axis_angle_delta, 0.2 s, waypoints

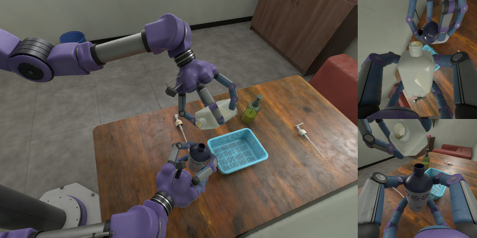R 827 28 906, 60 74 -30, 43 -62 -66, 80, tips 0 -51 178, 52 4 178, 1 49 178, -49 -3 178. L 884 130 1012, 48 -51 -72, -88 -24 -42, 98, tips 0 59 179, 60 -4 178, 4 -58 178, -59 4 178. Camera 729 -221 1471, 7 59 -80, 100 -8 3

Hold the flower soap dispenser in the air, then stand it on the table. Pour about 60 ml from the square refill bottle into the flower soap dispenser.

right position: 1.1 -2.4 -0.3; rotation: -0.18 0.01 -0.98 6.1; gripper: 6.6; thumb: 0.1 1.0 -0.3; index: -1.5 -0.4 -0.4; middle: -0.2 -1.3 -0.4; ring: 1.3 0.3 -0.4
left position: -0.9 1.4 -0.3; rotation: -0.76 0.58 0.29 10.3; gripper: 8.3; thumb: 0.0 -1.1 -0.2; index: -1.6 0.4 -0.3; middle: -0.4 1.5 -0.3; ring: 1.6 -0.4 -0.3
